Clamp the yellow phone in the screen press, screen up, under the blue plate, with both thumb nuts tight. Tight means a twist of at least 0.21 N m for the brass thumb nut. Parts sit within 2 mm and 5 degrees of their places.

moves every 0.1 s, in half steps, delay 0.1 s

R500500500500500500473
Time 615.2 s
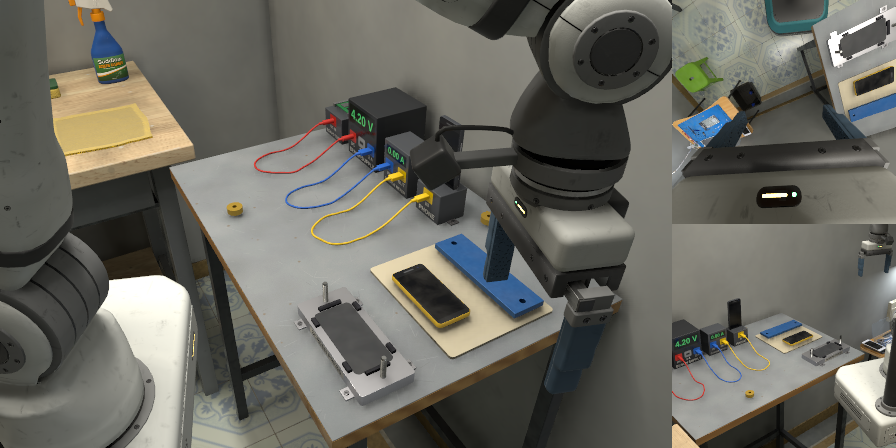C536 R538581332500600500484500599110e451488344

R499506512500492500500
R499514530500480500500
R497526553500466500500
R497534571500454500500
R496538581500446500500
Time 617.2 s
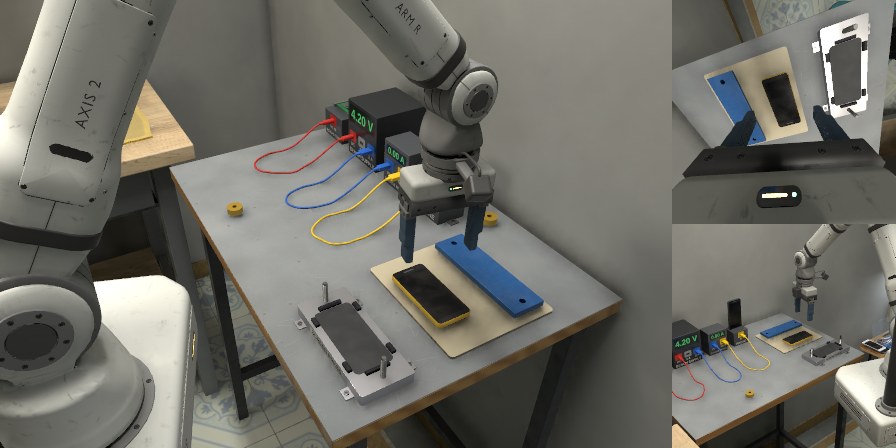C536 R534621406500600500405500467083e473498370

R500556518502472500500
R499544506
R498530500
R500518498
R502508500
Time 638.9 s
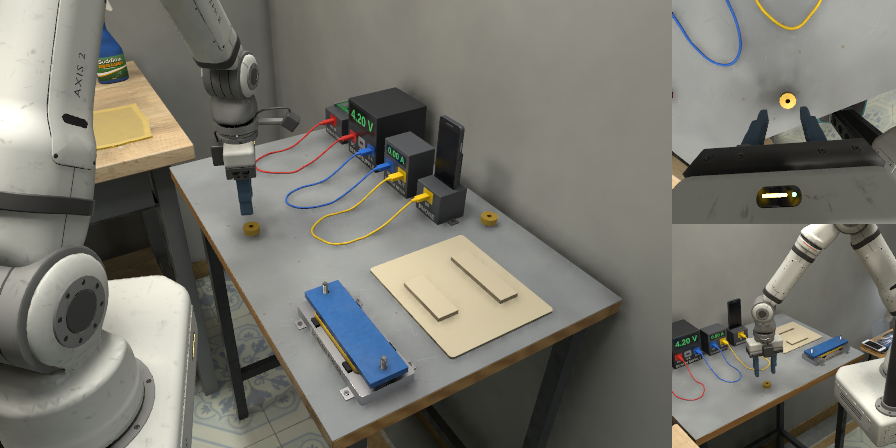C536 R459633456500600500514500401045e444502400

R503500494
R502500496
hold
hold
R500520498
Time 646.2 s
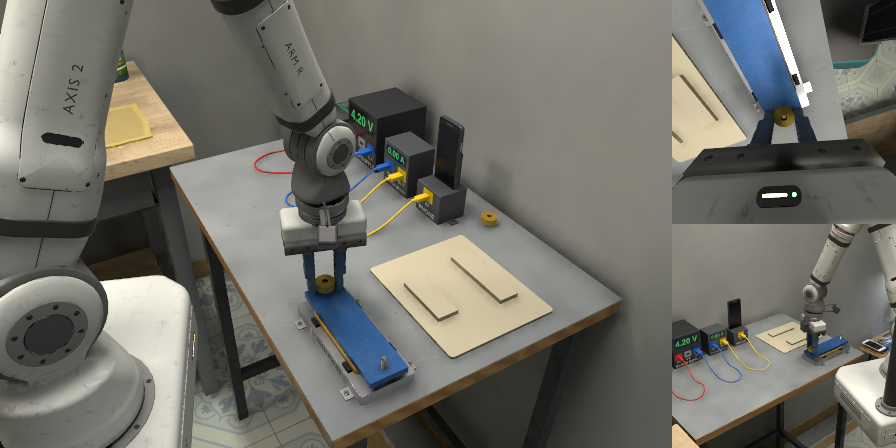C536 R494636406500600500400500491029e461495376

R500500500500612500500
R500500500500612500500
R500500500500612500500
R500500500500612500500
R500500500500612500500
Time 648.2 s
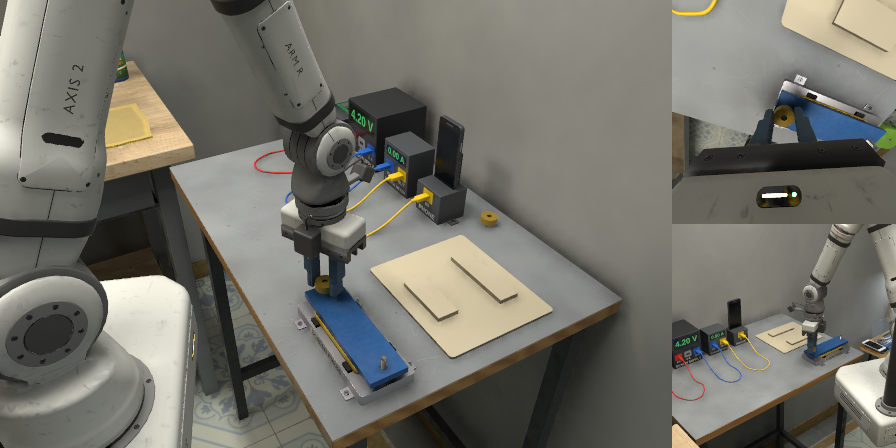C536 R494636406500600500581500441029e462495376

hold
hold
R500500500500500500510
R500500500500500500509
hold
hold
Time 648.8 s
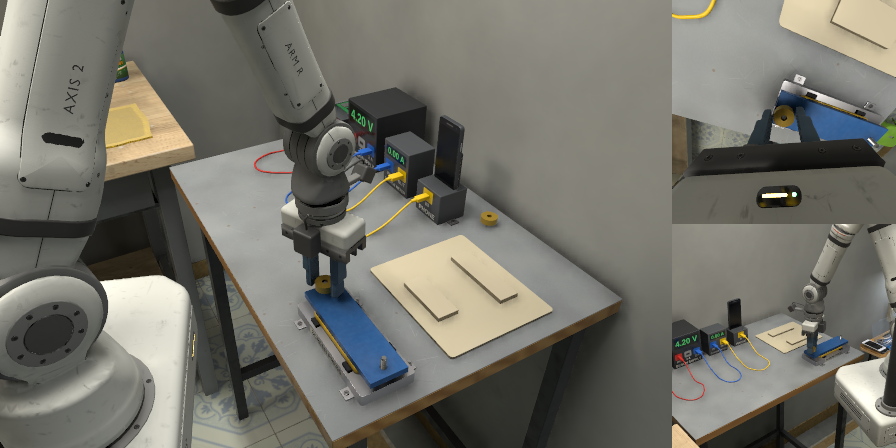C536 R494636406500600500580500441039e462495376

R500500498500496500500
R500500498500472500500
R500500500500444500500
R500500500500416500500
R500500500500398500500
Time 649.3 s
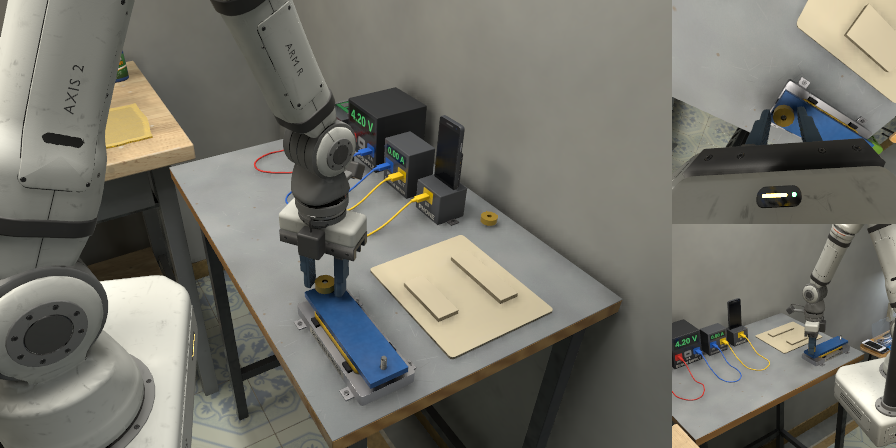C536 R494636406500600500594500465038e462495376

R500500500500390500500
R500500500500388500500
R500500500500388500500
R500500500500388500500
R500498500500388500500
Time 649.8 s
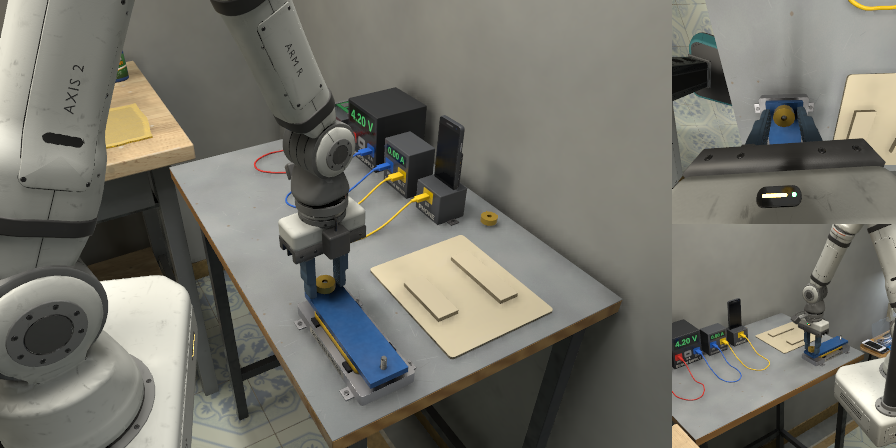C536 R494636406500600500572500569038e462495376

R500498500500388500500
R500500500500388500500
R500500500500388500500
R500500500498388500500
R498500500498386500500
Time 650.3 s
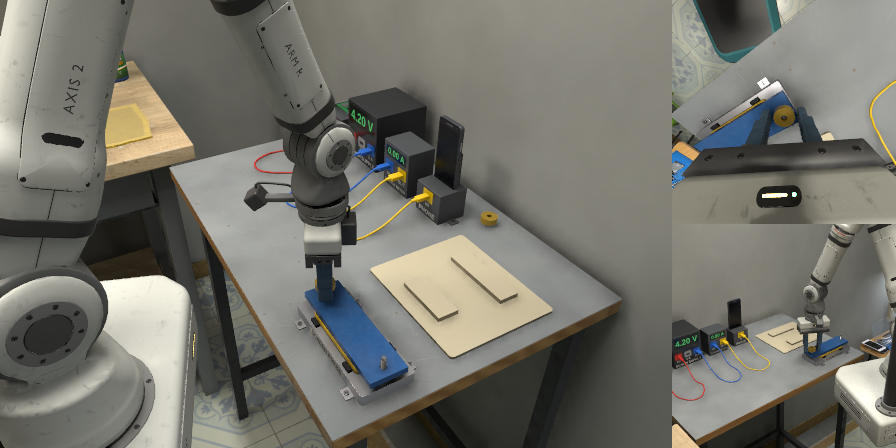C536 R495636406500600500477500597038e462495376

R498500500500386500500
R500500500500388500500
R500500500500388500500
R500500500500388500500
R500500500500388500500
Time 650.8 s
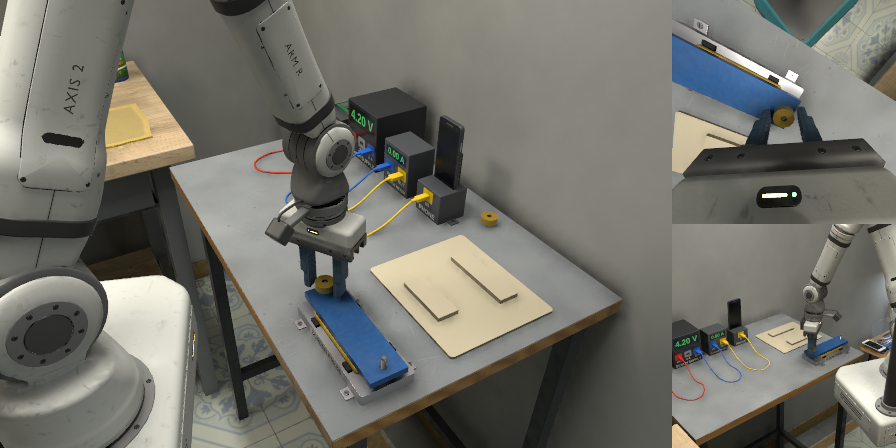C536 R494636406500600500408500539038e462495376

R500498500500388500500
R500500500500388500500
R500500500500388500500
R500500500500388500500
R500498500500388500500
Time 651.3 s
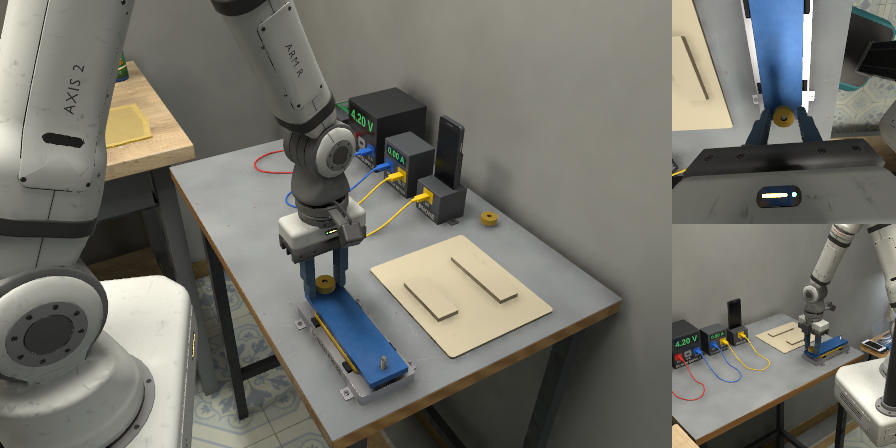C536 R494636406500600500426500433038e462495376

R500500500500386500500
R500500500500386500500
R500500500500388500500
R500498500500392500500
R500500500500406500500
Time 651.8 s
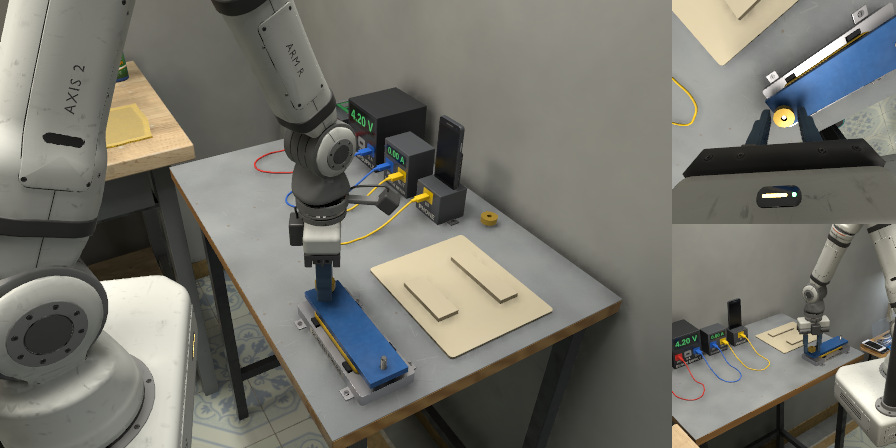C536 R494636406500600500519500402038e462495376

R500500500500426500500
R500500500500458500500
hold
hold
hold
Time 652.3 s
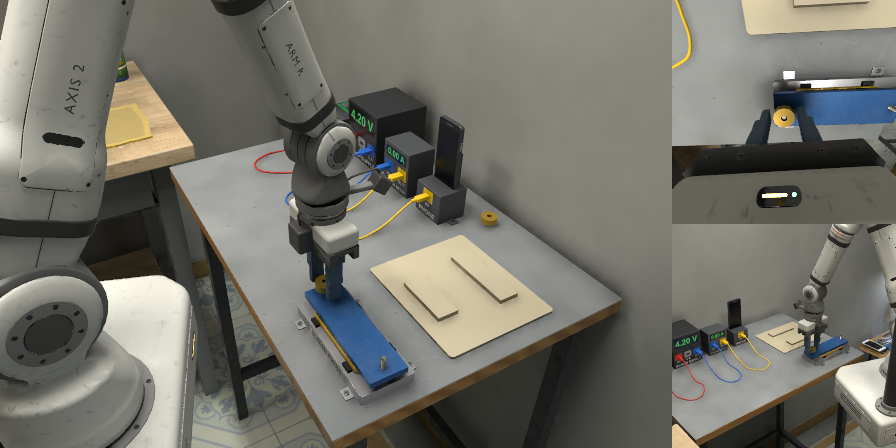C536 R494636406500600500552500414038e462495376

R500500500500500500485
hold
hold
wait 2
R500500500500500500494
R500500500500516500500
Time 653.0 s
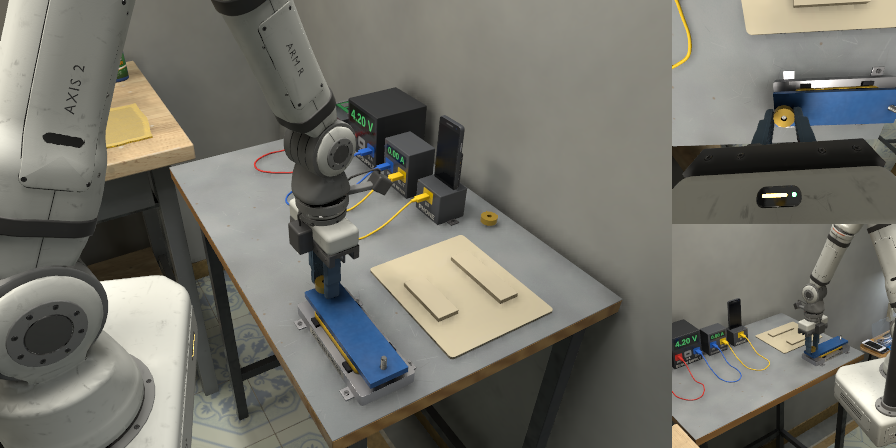C536 R494636406500600500552500414027e462495376

R500500500500542500500
R500500500500570500500
R500500500500594500500
R500500500500608500500
R500500500500612498500
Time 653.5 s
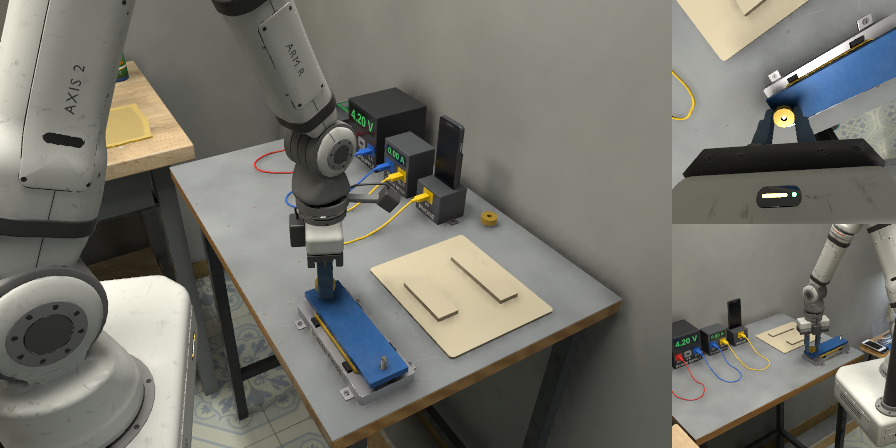C536 R494636406500600500497500400027e462495376

R500500500500612498500
R500500500500612500500
R500500500500612500500
R500500500500614500500
R500500500500614500500
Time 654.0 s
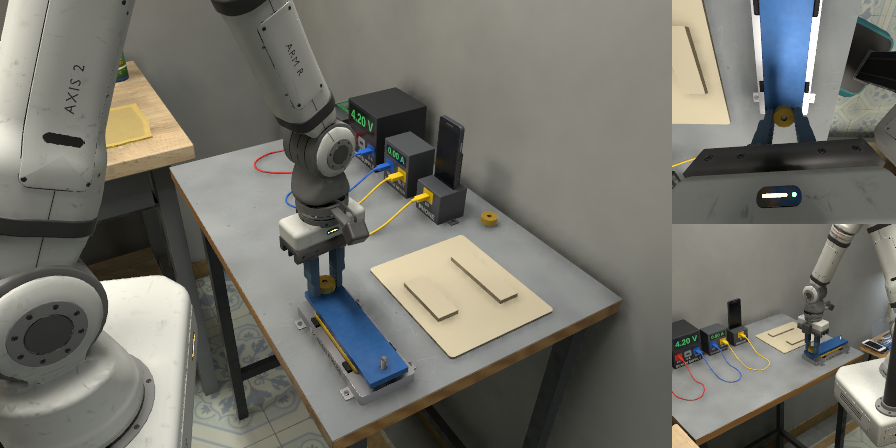C536 R494636406500600500412500452027e462495376

R500500500500612500500
R500500500500612500500
R500500500500612500500
R500500500500612500500
R500500500500612500500
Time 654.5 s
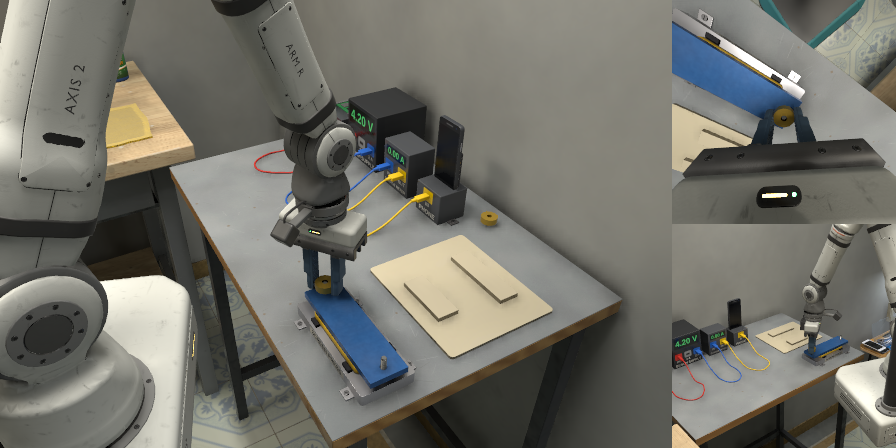C536 R494637406500600500414500551027e462495376

R500500500500612500500
R500500500500614500500
R500500500500614500500
R500500500500612500500
R500500500500612500500
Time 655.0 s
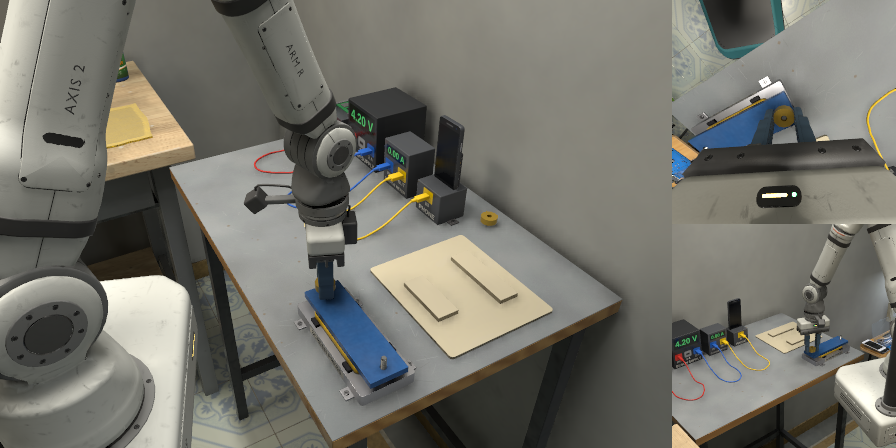C536 R494637406500600500500500600027e462495376

R500500500500612500500
R500500500500612500500
R500500500500612500500
R500500500500614500500
R500500500500614500500
